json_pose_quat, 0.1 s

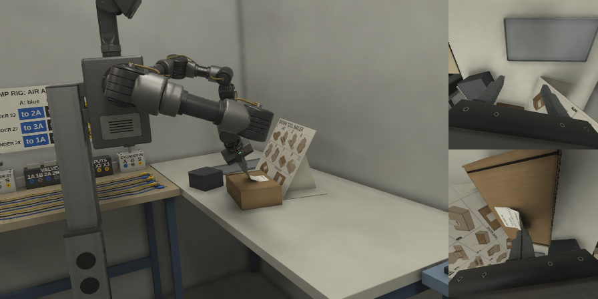R 505 35 133, 40 39 -83, -91 7 -41, 0. L 584 447 202, -1 -7 -100, 100 -9 0, 76. Base. Camera 0 -1419 540, 28 94 -21, 95 -29 -7
{"right": {"position": [0.505, 0.035, 0.133], "rotation": [0.294, -0.681, 0.671, -0.006], "gripper": 0.000}, "left": {"position": [0.584, 0.447, 0.202], "rotation": [0.021, 0.736, 0.676, -0.026], "gripper": 0.076}, "base": [0.000, 0.000, 0.000]}

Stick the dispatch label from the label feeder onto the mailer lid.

{"right": {"position": [0.499, 0.035, 0.118], "rotation": [0.294, -0.680, 0.671, -0.006], "gripper": 0.026}}
